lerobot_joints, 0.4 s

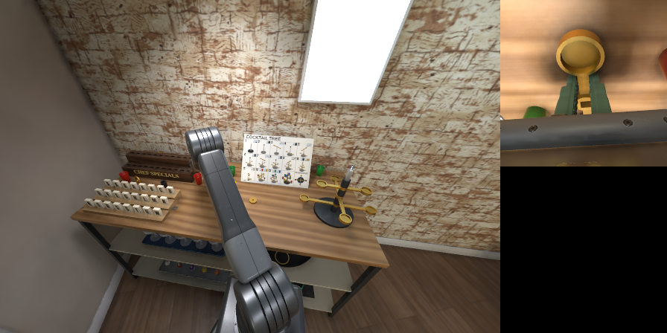R joints -37 64 59 -14 43 43, 684 347 803, 30 2 -95, -6 100 0, 13. Torso joints 429. Base. Head 9 36. Camera -80 16 1487, 80 12 -58, 15 -99 0
{"j1.pos": -37.2, "j2.pos": 64.1, "j3.pos": 58.9, "j4.pos": -14.2, "j5.pos": 43.1, "j6.pos": 43.0, "grip.pos": 12, "t1.pos": 429.1, "forward.pos": 0.0, "left.pos": 0.0, "turn_left.pos": 0.0, "pan.pos": 8.5, "tilt.pos": 35.5}

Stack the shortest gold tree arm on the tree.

{"j1.pos": -37.4, "j2.pos": 54.2, "j3.pos": 69.9, "j4.pos": -19.8, "j5.pos": 38.5, "j6.pos": 46.8, "grip.pos": 0, "t1.pos": 429.2, "forward.pos": 0.0, "left.pos": 0.0, "turn_left.pos": 0.0, "pan.pos": 8.5, "tilt.pos": 35.5}
